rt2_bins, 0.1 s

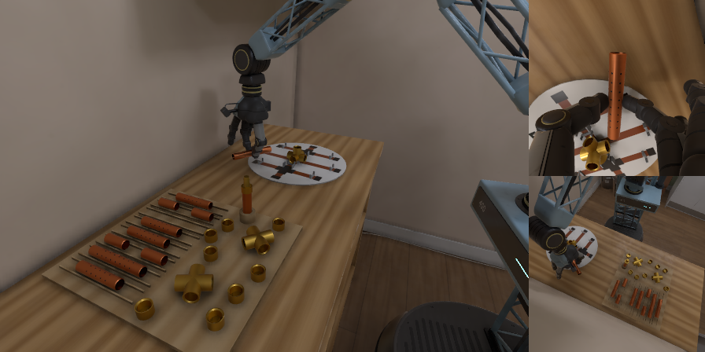R 791 -210 66, 1 -1 -100, 73 -68 1, 16, tips 0 -23 175, 30 101 174, 0 17 177, -30 101 174. Base. Camera 498 631 437, 25 -85 -47, -96 -29 1

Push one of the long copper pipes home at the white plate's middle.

0 124 113 129 127 127 91 252 128 128 128 128 127 129 128 128 128 128 127 129 128 128 128
